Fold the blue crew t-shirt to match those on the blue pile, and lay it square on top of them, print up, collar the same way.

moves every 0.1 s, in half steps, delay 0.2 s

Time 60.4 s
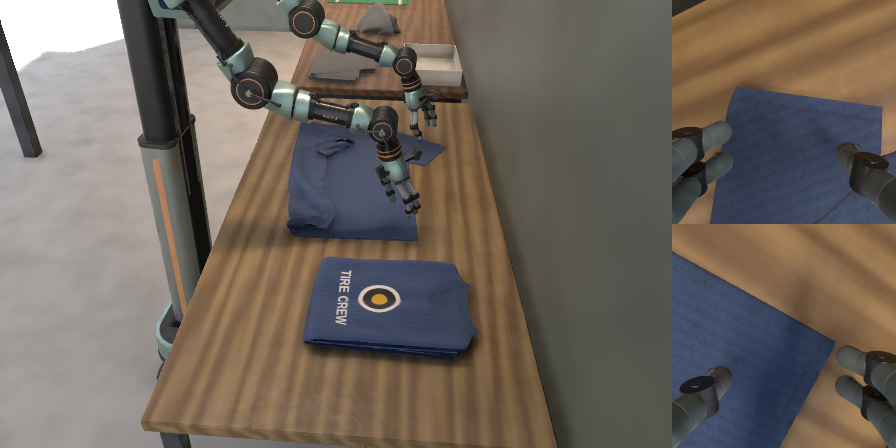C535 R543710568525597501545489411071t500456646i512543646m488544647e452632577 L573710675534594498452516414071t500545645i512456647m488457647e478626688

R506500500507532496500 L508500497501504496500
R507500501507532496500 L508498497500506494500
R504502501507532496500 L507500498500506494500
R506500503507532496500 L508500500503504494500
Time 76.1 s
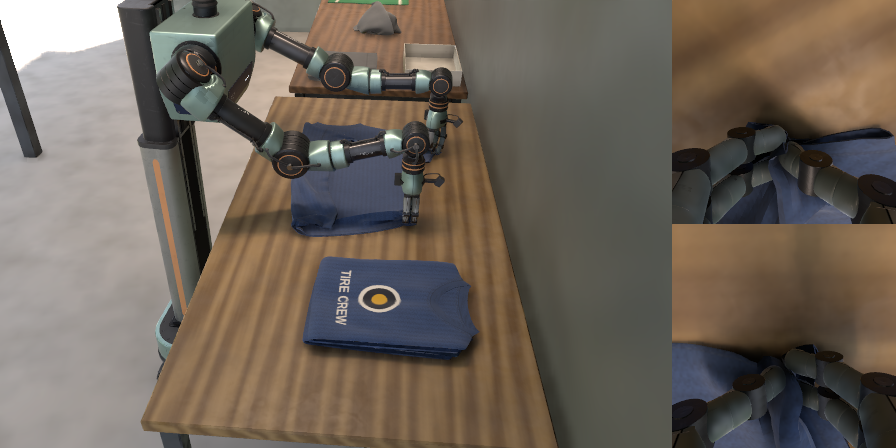C535 R550727577501600499494499400000t500493641i512509644m488510644e472682583 L580727672501600501443501418000t500505641i512493643m488492644e501666684

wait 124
Lt500481488
hold
hold
hold
hold
hold
hold
hold
hold
hold
hold
hold
hold
hold
hold
hold
hold
hold
hold
hold
hold
hold
hold
hold
hold
hold
L496506502
hold
hold
hold
hold
hold
hold
hold
hold
hold
R497502500504500496500 L496498502500500494500
R496498499507500490500 L494490500500500489500
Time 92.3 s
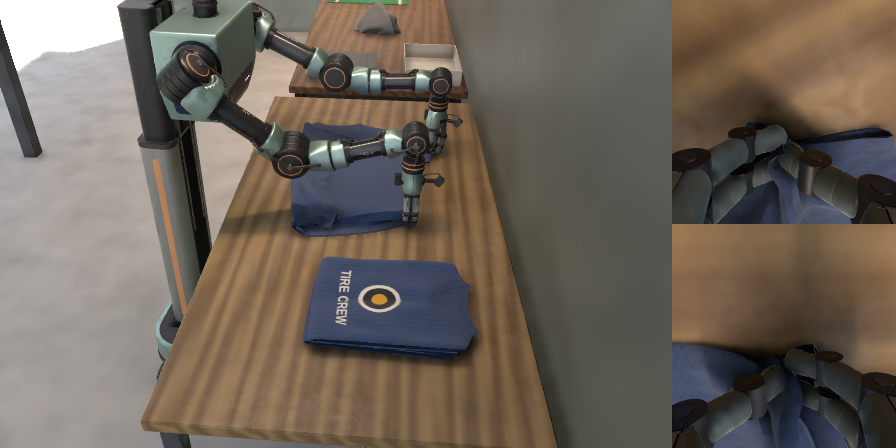C535 R550727577501600499494499400000t500493641i512509644m488510644e472682583 L580727672501600501443501418000t500504641i512493644m488492644e501666684

R494492500510500487500i500482492 L493482502498500484500
R493488499511500486500 L492474500498500484500
R493486496511500486500t500521488m500481491 L490472502498500484500
R493484496510500484500 L489470500498500484500m500517492
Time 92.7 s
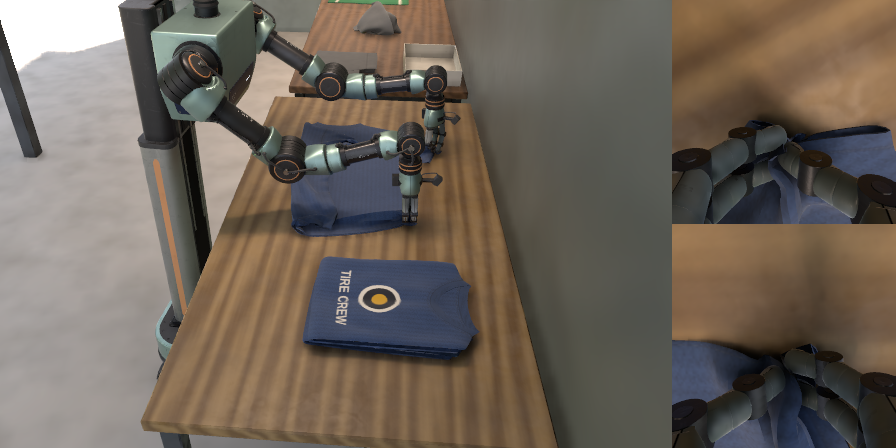C535 R550726578508600505494505400000t500493642i512508644m488510644e468687582 L580724672510599500443506418000t500504641i512494644m488492644e495676685

R491482497508498483500i500482491m500481491 L486468500497502480500
R490482499507496479500 L483466500497504477500
R489482500508494477500t500522487 L479462502497506477500
R486480500508494474500m500480491 L475458503497506477500
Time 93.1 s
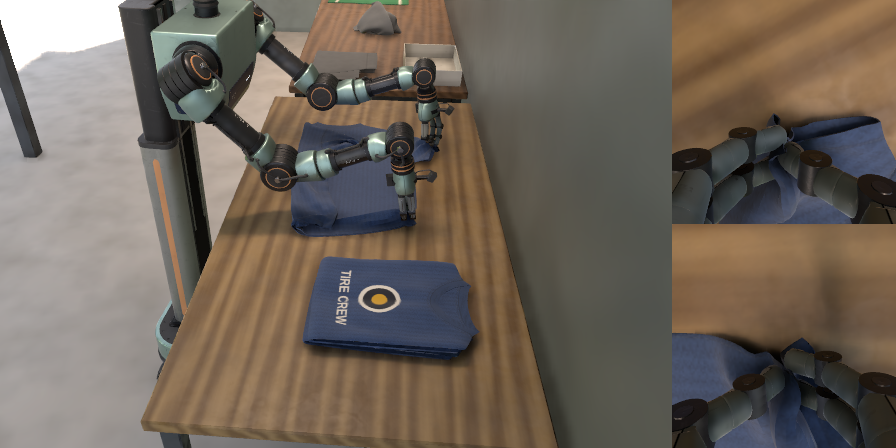C535 R549723577518598510496511401000t500493642i512508644m488510645e464690581 L578719672522598498443511418000t500504641i512494644m488492644e490682686

R486480497507494476500 L472458503497504477500
R483482498507494476500 L469460503498504476500
R484484499507494476500i500481491m500480490 L469462503498504476500
R483486500507494476500 L468466502497506477500
